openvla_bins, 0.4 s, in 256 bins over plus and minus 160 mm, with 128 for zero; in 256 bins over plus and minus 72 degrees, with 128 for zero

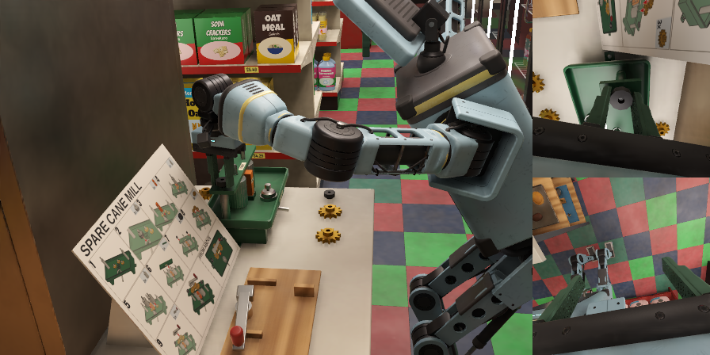R 301 -389 1774, 7 90 44, 18 -44 88, 110. L -100 7 1348, 6 90 43, -88 -15 44, 29. Base. Camera 741, -7 -90 -44

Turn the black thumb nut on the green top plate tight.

128 128 128 128 128 128 255 128 128 128 134 203 163 44 128 128 128
